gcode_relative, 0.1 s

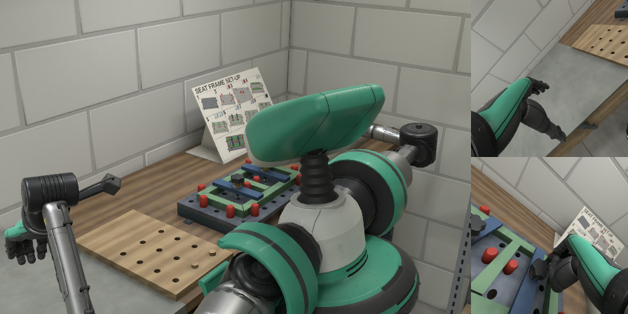R 530 -526 118, 29 0 -96, 96 0 29, 0, tips 21 44 80, 16 53 126, 6 43 74, -10 40 66, -22 39 60. L 361 382 270, 0 0 -100, -97 24 0, 96, tips 15 12 123, 21 -106 124, 4 -106 125, -13 -107 122, -28 -104 102. Base. Camera -336 800 804, 55 -74 -40, -80 -60 1

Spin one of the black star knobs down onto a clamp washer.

T1 G91 G1 X-10.9 Y-0.4 Z0.0 A0.0 B0.0 C0.0 S0.3
